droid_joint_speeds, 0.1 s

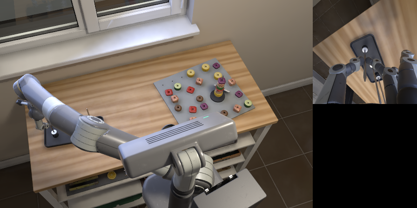R joints -54 63 -43 58 15 86 36, 656 403 980, 0 0 -100, 71 -70 0, 1, tips 0 -13 176, 30 108 171, 0 11 177, -30 95 176. Torso joints 815. Base. Camera -228 314 2266, 48 -26 -84, -48 -88 0

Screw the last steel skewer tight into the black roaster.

[-0.11, 0.05, -0.22, 0.05, 0.17, 0.05, 1.05, 0.99, 0.000, -0.031, 0.006, 0.000, 0.000, 0.000, 0.000, 0.038, 0.012, 0.000, 0.000, 0.000, 0.000, 0.000, 0.000, 0.00]
